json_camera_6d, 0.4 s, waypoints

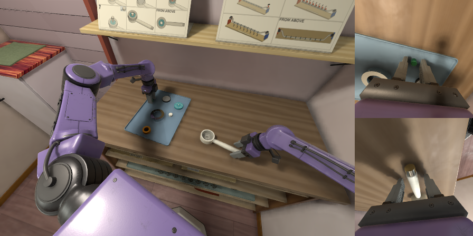R 273 150 655, -37 41 84, -50 67 -55, 52. L -158 -116 862, 0 63 78, 32 -74 60, 33. Base. Head 33 51. Camera 623, 0 -63 -78
{"right": {"position": [0.273, 0.150, 0.655], "rotation": [0.783, 0.620, 0.043, -0.502, 0.671, -0.546], "gripper": 0.052}, "left": {"position": [-0.158, -0.116, 0.862], "rotation": [-0.949, -0.245, 0.199, 0.316, -0.739, 0.595], "gripper": 0.033}, "base": [0.000, 0.000, 0.000], "head": [0.580, 0.891]}

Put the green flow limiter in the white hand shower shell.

{"right": {"position": [0.272, 0.150, 0.656], "rotation": [0.783, 0.621, 0.043, -0.503, 0.671, -0.545], "gripper": 0.016}, "left": {"position": [-0.158, -0.116, 0.862], "rotation": [-0.949, -0.246, 0.199, 0.316, -0.739, 0.595], "gripper": 0.014}, "base": [0.000, 0.000, 0.000], "head": [0.579, 0.891]}
